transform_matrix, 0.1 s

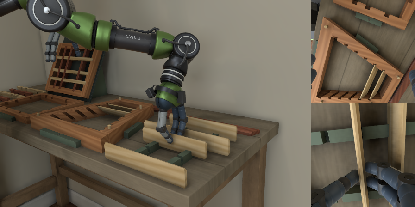R 247 -561 48, 5 -1 -100, 97 -23 5, 4, tips 0 -11 145, 12 9 146, -12 9 147. L 394 -70 247, 0 0 -100, 100 3 0, 126, tips 0 75 145, 12 -74 147, -12 -74 147. Base. Camera -451 -883 356, 85 45 -27, 45 -89 -5
right matrix: 0.226 0.973 0.046 0.247 0.974 -0.226 -0.009 -0.561 0.001 0.047 -0.999 0.048; gripper: 0.004; thumb: 0.000 -0.011 0.145; index: 0.012 0.009 0.146; middle: -0.012 0.009 0.147
left matrix: -0.032 0.999 0.004 0.394 0.999 0.032 0.002 -0.070 0.002 0.004 -1.000 0.247; gripper: 0.126; thumb: 0.000 0.075 0.145; index: 0.012 -0.074 0.147; middle: -0.012 -0.074 0.147
base: 0.000 0.000 0.000

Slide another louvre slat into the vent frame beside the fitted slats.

right matrix: 0.225 0.973 0.045 0.247 0.974 -0.225 -0.009 -0.561 0.001 0.046 -0.999 0.062; gripper: 0.000; thumb: 0.000 0.002 0.137; index: 0.012 -0.003 0.141; middle: -0.012 -0.004 0.141
left matrix: -0.032 0.999 0.004 0.393 0.999 0.032 0.002 -0.070 0.002 0.004 -1.000 0.247
